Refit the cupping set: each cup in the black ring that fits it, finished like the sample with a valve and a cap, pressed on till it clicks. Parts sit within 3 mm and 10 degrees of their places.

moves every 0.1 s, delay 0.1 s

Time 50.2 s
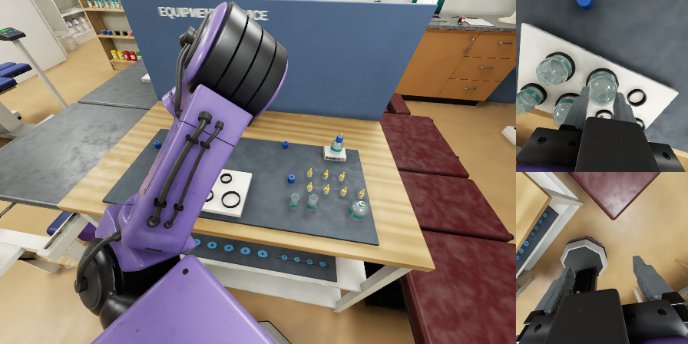C547 R616592248500600500571500429094e616556167 L454621368500600500600500504040e494521309 E541548

L507476497500503501500
L520481493500506500500
L534487489499509500500
L548494484499512500500e505490469
L556498482499515500500e496486467
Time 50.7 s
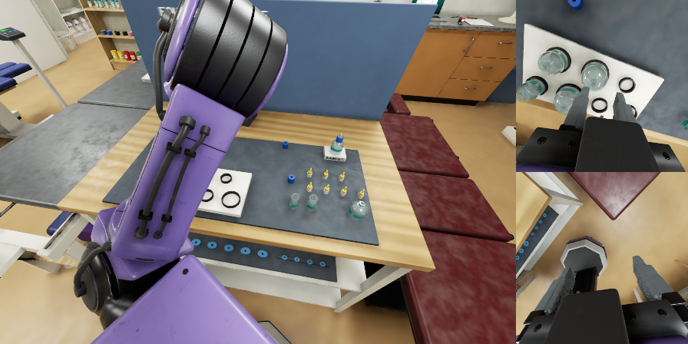C547 R616592248500600500571500429094e617556167 L460612366500600500600500498040e494517300 E541548

L559500480500518500500e486483470
L560501481500520500500e486486475
L560502481500521499500e486488481
L561503481500521499500e485490489
L561504480499521499500e486492494
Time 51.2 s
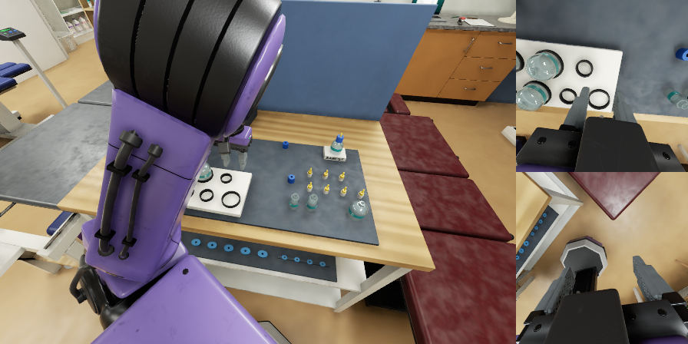C547 R616592248500600500571500429094e616556167 L487611358499600500596501471040e491511287 E541548

L561503480499522499500e489494499
L561503481500522499500e492497504
L561503481500521499500e495499507
L562504481500520499500e499502511
L561504480499519499500e505505512
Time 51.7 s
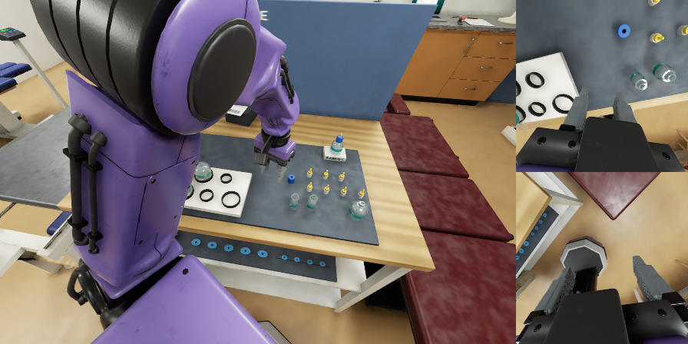C547 R616592248500600500571500429094e616556167 L514613349499600501581501441040e488509286 E541548

L558505481499517499500e508506514
L552507483499514499500e510508514
L541508487500510499500e508508516
L528509491500506499500e506507513
L515507495500503499500
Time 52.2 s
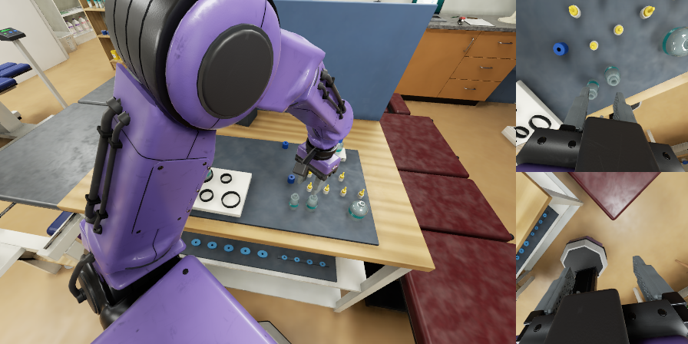C547 R615592248500600500571500429094e616556167 L538615341499600500563501423040e491512292 E541548

L506504498
hold
hold
L500506500
L500513500
